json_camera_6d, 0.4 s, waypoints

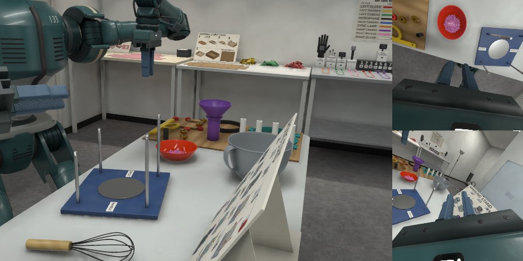R -221 -53 589, 79 -14 60, 47 -49 -73, 20. L -143 -173 1092, -5 96 29, -22 27 -94, 23. Base. Camera 439, 4 -96 -29
{"right": {"position": [-0.221, -0.053, 0.589], "rotation": [-0.398, -0.859, 0.323, 0.471, -0.494, -0.731], "gripper": 0.020}, "left": {"position": [-0.143, -0.173, 1.092], "rotation": [0.974, 0.108, -0.199, -0.221, 0.269, -0.938], "gripper": 0.023}, "base": [0.000, 0.000, 0.000]}

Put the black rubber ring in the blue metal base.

{"right": {"position": [-0.221, -0.053, 0.589], "rotation": [-0.397, -0.859, 0.324, 0.471, -0.494, -0.731], "gripper": 0.020}, "left": {"position": [-0.074, -0.166, 1.228], "rotation": [0.992, 0.005, 0.129, 0.121, 0.298, -0.947], "gripper": 0.023}, "base": [0.000, 0.000, 0.000]}
